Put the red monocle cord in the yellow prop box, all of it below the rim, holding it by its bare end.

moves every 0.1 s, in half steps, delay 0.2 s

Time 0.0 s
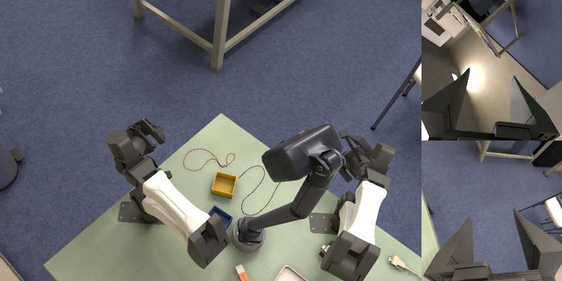C555 R623748423498555583570442541075 L471746424513526596423564493075

hold
L508500501499504504500
L520502498496510507500
L537504497491516514500
L554506495486524518500
L563508493484528524500
L565510494483530526493
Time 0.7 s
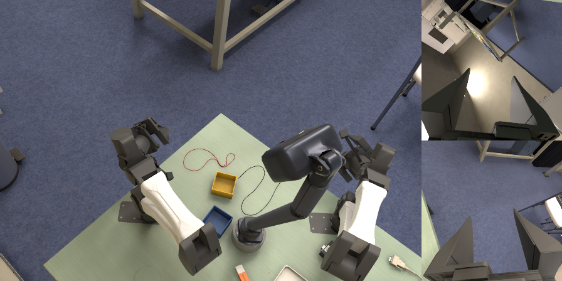C555 R623748423498555583570442541075 L476747424519531593419559497075

L566512492483530526500
L568512493481530525492
L568512493481530525500
L568512493483530526493
L566512492484528524500
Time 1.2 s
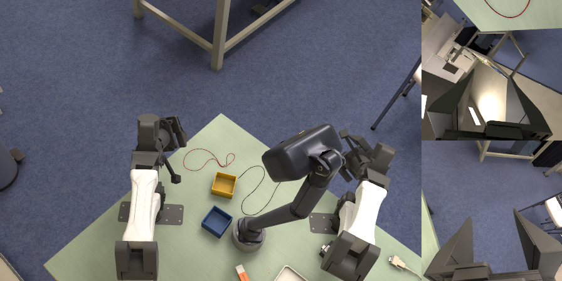C555 R623748423498555583570442541075 L492749423533548581410542512060

L568514491482530524492
L568514491481530525500
L567516488481530525493
L563516489483530526500
L561520488483530526492
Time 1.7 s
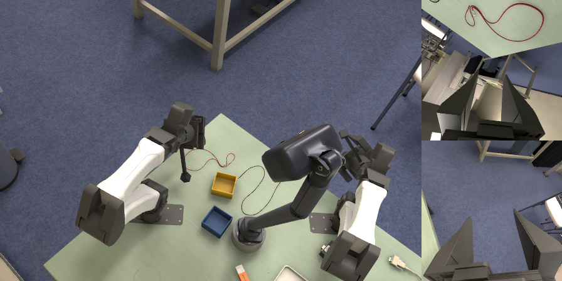C555 R623748423498555583570442541075 L508752421540565564408527530038

L561522488483530526500
L561524488483530526493
L560526490483532526500
L557530493483532526493
L554534495483532526500
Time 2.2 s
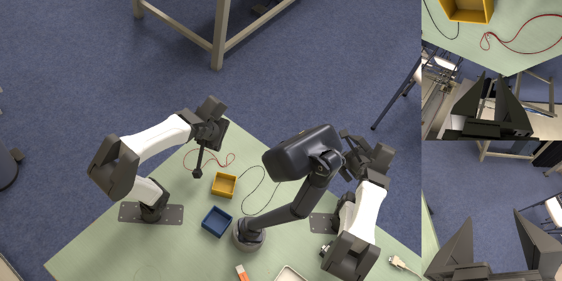C555 R623748423498555583570442541075 L523756418539581544414514549023

L552538496483530526500
L541540497484528524500
L528536499486522518500
L515526501490516511500
hold
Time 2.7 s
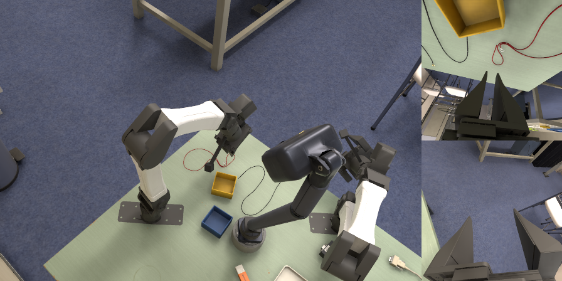C555 R623748423498555583570442541075 L534764418530592525426506567016

L503504499
hold
hold
L501512498496500507500
L501528498488500517500
L501540498483498526500
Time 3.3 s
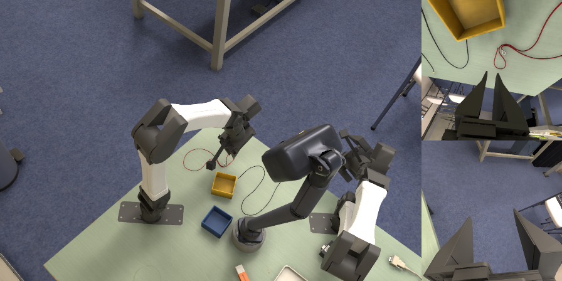C555 R623748423498555583570442541075 L536767418528594521429505570016

L500544500482498530500
L500542500483498526500
L498538499487498519500
L498530499492498512500
L498522499
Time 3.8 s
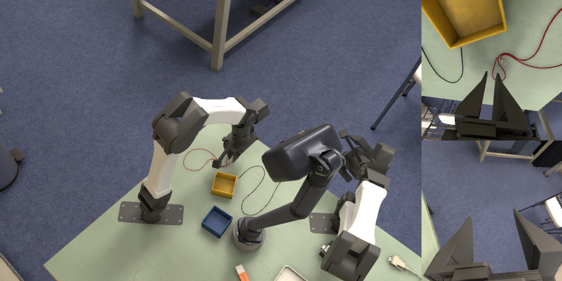C555 R623748423498555583570442541075 L536775418510599510428501569016

L500514500
hold
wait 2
L499508502499500502484
hold
hold
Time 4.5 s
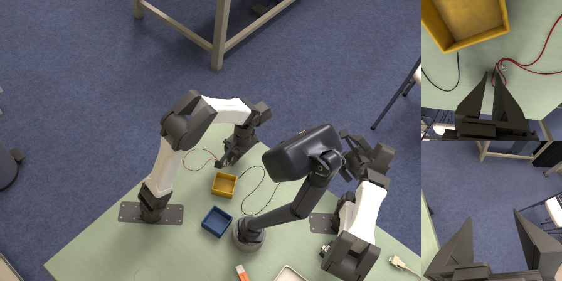C555 R623748423498555583570442541075 L536779418505600506428500569016

hold
hold
hold
L503484497502500494500
L502458494506500487500
L501420490514498477500
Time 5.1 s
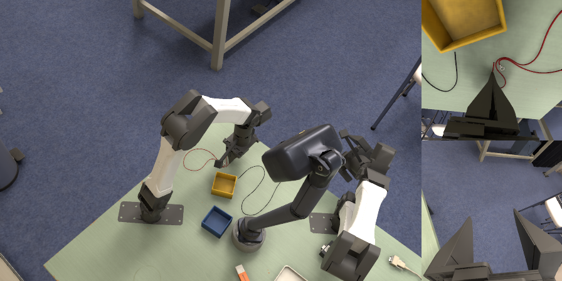C555 R623748423498555583570442541075 L536779419504600507428498569000

L499392483518498470500
L497378476519496466500
L493374468518494464500
L492374466514492469500
L493374464509492473500
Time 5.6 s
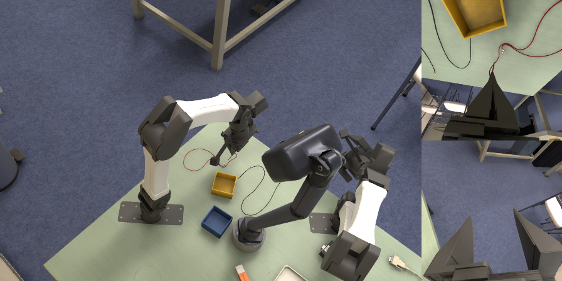C555 R623748423498555583570442541075 L536760416522596518427504569000

L495374465506492477500
L493374464505494478500
L491378463508494475500
L492378461511496468500
L492380461512496464500
